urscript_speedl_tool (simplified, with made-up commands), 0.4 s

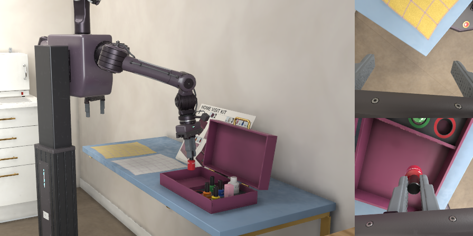R 55 460 1768, 11 99 -7, -56 1 -83, 16. L -443 425 2504, 0 100 0, -50 0 -87, 110. Base. Camera 607, 0 18 98, 100 0 0

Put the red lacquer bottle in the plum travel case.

right: speedl(in_tool([0.149, 0.131, 0.040, -0.08, 0.01, 0.66]), a=5)
right: rq_move(255)
left: speedl(in_tool([0.001, 0.000, 0.000, 0.00, 0.00, 0.00]), a=5)
left: rq_move(0)
set_base([0.000, 0.000, 0.000])
